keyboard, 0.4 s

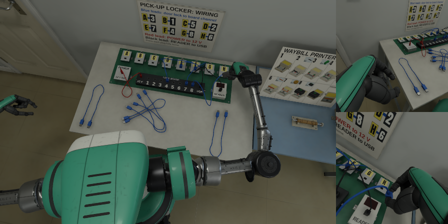R 322 888 500, -11 99 11, 15 -9 98, 2, tips 15 34 124, 16 56 126, 6 45 63, -10 43 56, -22 41 51. L -633 846 297, 60 80 -11, -25 6 -97, 9, tips 15 -29 124, 15 -64 126, 7 -43 74, -10 -40 66, -21 -39 59. Base. Camera 1061, 0 95 32, 100 0 0

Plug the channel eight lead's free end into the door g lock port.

R> a41 f32 w62 i1 e1 j21 x2 thumb 1 9 -4 index 2 -9 -6
